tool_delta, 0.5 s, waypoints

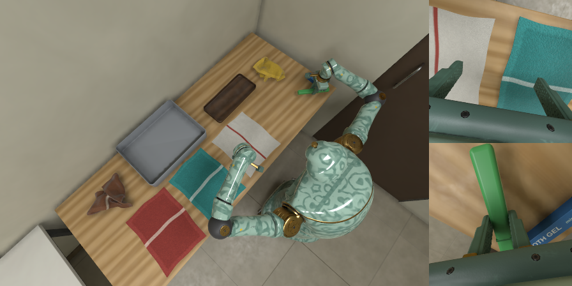R 572 1125 727, 0 100 0, -11 0 99, 25. L 100 1018 236, 0 100 0, -70 0 -72, 110. Base. Camera 1180, -2 94 33, 100 2 0

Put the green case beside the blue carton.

R492525500500499550497 L500500500
